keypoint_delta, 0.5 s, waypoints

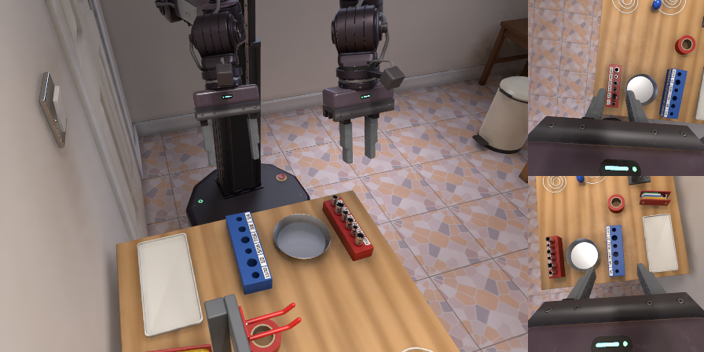R -53 471 560, 12 88 -47, -96 -1 -26, 68. L 171 460 555, 11 94 -33, -95 0 -33, 34. Camera 671, 0 68 73, 100 0 0

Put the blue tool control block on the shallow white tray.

R505639499501498495501498496 L499633500
